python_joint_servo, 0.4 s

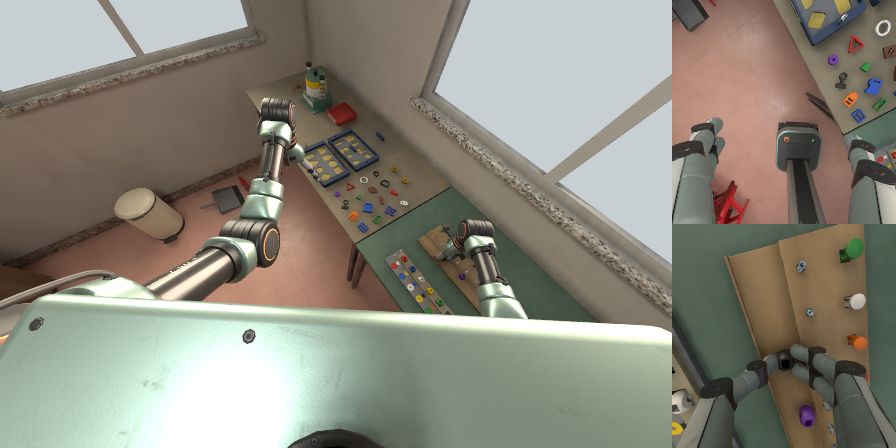R joints 4 20 73 17 -76 61, 428 -398 31, 2 -5 -100, 40 -91 5, 12, tips 0 -14 145, 12 15 147, -12 16 146. L joints 38 -9 70 -8 -108 93, 599 165 261, 0 0 -100, 0 -100 0, 126, tips 0 75 145, 12 -74 147, -12 -74 147. Torso joints 890. Base. Camera 118 2 852, 47 2 -88, 5 -100 0
right.servo_j([0.068, 0.342, 1.273, 0.302, -1.330, 1.065])
right.gripper.move(0.012)
right.move_thumb(0.000, -0.014, 0.145)
right.move_index(0.012, 0.015, 0.147)
right.move_middle(-0.012, 0.016, 0.146)
left.servo_j([0.659, -0.159, 1.224, -0.133, -1.886, 1.628])
left.gripper.move(0.126)
left.move_thumb(0.000, 0.075, 0.145)
left.move_index(0.012, -0.074, 0.147)
left.move_middle(-0.012, -0.074, 0.147)
torso.move(0.890)
base.move(0.000, 0.000, 0.000)

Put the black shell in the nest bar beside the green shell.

right.servo_j([0.012, 0.375, 1.402, 0.333, -1.399, 1.088])
right.gripper.move(0.000)
right.move_thumb(0.000, -0.009, 0.144)
right.move_index(0.012, 0.010, 0.145)
right.move_middle(-0.012, 0.012, 0.145)
left.servo_j([0.657, -0.160, 1.227, -0.133, -1.887, 1.627])
